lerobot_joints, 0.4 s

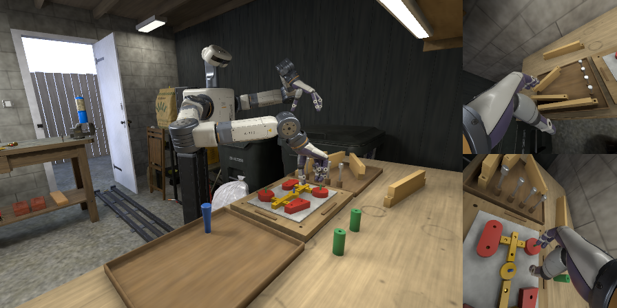R joints 64 60 -61 88 89 -60 -29, 611 -326 98, 7 -7 -100, 66 75 0, 49, tips 15 15 125, 24 79 126, 7 80 125, -10 40 66, -22 39 59. L joints 97 25 -68 107 66 -105 73, 528 46 314, 0 0 -100, -100 0 0, 96, tips 15 12 123, 21 -106 124, 4 -106 125, -13 -107 122, -28 -104 102. Torso joints 687. Base. Camera 695 -1107 384, -43 87 -24, 90 44 -4
{"right_j1.pos": 64.2, "right_j2.pos": 60.4, "right_j3.pos": -61.0, "right_j4.pos": 88.0, "right_j5.pos": 89.1, "right_j6.pos": -60.2, "right_j7.pos": -29.2, "right_grip.pos": 52, "right_thumb_x.pos": 14.9, "right_thumb_y.pos": 15.2, "right_thumb_z.pos": 124.6, "right_index_x.pos": 23.9, "right_index_y.pos": 79.5, "right_index_z.pos": 125.7, "right_middle_x.pos": 6.6, "right_middle_y.pos": 79.9, "right_middle_z.pos": 125.4, "right_ring_x.pos": -9.8, "right_ring_y.pos": 40.3, "right_ring_z.pos": 65.7, "right_little_x.pos": -21.6, "right_little_y.pos": 39.0, "right_little_z.pos": 59.3, "left_j1.pos": 97.3, "left_j2.pos": 25.3, "left_j3.pos": -67.8, "left_j4.pos": 106.9, "left_j5.pos": 66.2, "left_j6.pos": -104.9, "left_j7.pos": 73.2, "left_grip.pos": 100, "left_thumb_x.pos": 15.0, "left_thumb_y.pos": 12.0, "left_thumb_z.pos": 123.1, "left_index_x.pos": 21.1, "left_index_y.pos": -105.6, "left_index_z.pos": 124.2, "left_middle_x.pos": 4.0, "left_middle_y.pos": -106.2, "left_middle_z.pos": 125.3, "left_ring_x.pos": -12.6, "left_ring_y.pos": -106.9, "left_ring_z.pos": 121.5, "left_little_x.pos": -28.1, "left_little_y.pos": -104.4, "left_little_z.pos": 102.2, "t1.pos": 687.3, "forward.pos": 0.0, "left.pos": 0.0, "turn_left.pos": 0.0}

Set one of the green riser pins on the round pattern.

{"right_j1.pos": 69.2, "right_j2.pos": 52.0, "right_j3.pos": -60.6, "right_j4.pos": 67.4, "right_j5.pos": 82.3, "right_j6.pos": -60.6, "right_j7.pos": -19.3, "right_grip.pos": 52, "right_thumb_x.pos": 14.9, "right_thumb_y.pos": 13.9, "right_thumb_z.pos": 124.7, "right_index_x.pos": 23.9, "right_index_y.pos": 79.7, "right_index_z.pos": 125.6, "right_middle_x.pos": 6.8, "right_middle_y.pos": 79.4, "right_middle_z.pos": 125.4, "right_ring_x.pos": -10.7, "right_ring_y.pos": 40.3, "right_ring_z.pos": 66.0, "right_little_x.pos": -21.4, "right_little_y.pos": 38.9, "right_little_z.pos": 59.3, "left_j1.pos": 97.3, "left_j2.pos": 25.4, "left_j3.pos": -67.8, "left_j4.pos": 106.9, "left_j5.pos": 66.2, "left_j6.pos": -104.8, "left_j7.pos": 73.1, "left_grip.pos": 100, "left_thumb_x.pos": 15.0, "left_thumb_y.pos": 11.9, "left_thumb_z.pos": 123.1, "left_index_x.pos": 21.1, "left_index_y.pos": -105.6, "left_index_z.pos": 124.2, "left_middle_x.pos": 4.0, "left_middle_y.pos": -106.2, "left_middle_z.pos": 125.3, "left_ring_x.pos": -12.6, "left_ring_y.pos": -106.9, "left_ring_z.pos": 121.5, "left_little_x.pos": -28.2, "left_little_y.pos": -104.3, "left_little_z.pos": 102.2, "t1.pos": 687.3, "forward.pos": 0.0, "left.pos": 0.0, "turn_left.pos": 0.0}
